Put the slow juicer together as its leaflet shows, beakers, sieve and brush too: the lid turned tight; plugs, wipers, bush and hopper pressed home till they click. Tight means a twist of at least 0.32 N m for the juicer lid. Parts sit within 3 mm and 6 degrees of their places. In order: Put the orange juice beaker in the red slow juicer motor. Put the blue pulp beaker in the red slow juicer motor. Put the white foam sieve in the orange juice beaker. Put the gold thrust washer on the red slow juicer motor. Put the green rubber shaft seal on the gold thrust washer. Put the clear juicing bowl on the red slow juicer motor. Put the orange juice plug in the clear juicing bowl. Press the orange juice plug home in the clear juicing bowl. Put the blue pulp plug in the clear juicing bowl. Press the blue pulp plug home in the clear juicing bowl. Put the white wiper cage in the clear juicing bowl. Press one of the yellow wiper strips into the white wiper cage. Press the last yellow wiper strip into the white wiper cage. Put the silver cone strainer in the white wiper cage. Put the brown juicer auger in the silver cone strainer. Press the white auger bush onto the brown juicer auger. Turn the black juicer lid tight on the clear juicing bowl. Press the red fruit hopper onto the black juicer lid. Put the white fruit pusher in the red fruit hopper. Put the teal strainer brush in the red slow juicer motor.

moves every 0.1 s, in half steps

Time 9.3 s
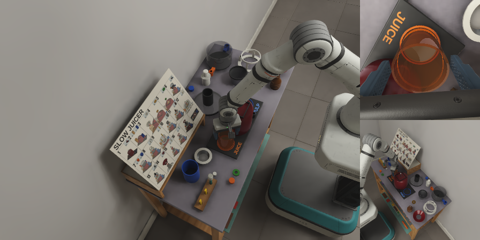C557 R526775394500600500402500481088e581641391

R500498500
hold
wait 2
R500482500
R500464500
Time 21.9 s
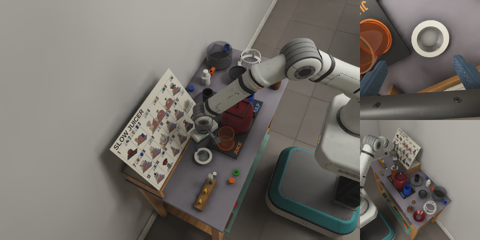C557 R501769380501600500418501442097e572651383

R479594477499514502500
R490576486
R496554495500502500500
R498526499
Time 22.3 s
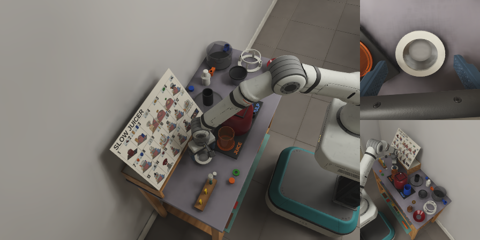C557 R498784377501600500415501448097e566663381

R502510501
hold
hold
hold
hold
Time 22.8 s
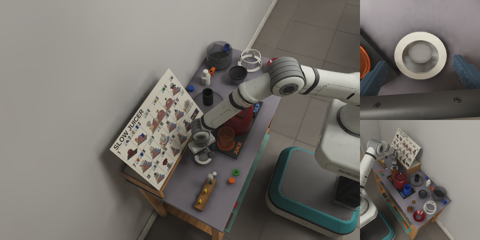C557 R498787377501600500415501448097e566664381

R500514500
R501530498
R501540498
R500536500
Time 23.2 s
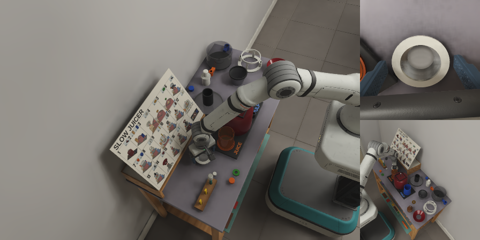C557 R498793377501600500415501448097e564667381

R500522500
hold
R500500500
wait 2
R500500500499500502497
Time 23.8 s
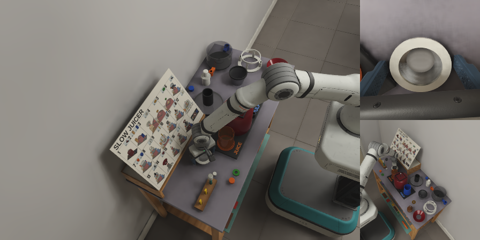C557 R498795377501600500415501448097e563669381

hold
R500498500500500500497
R500498500500500500497
hold
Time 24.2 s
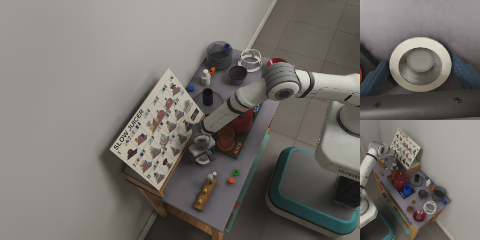C557 R498795377500600500415500448091e563669381

R500500500500500500497
hold
R500500500500500500497
hold
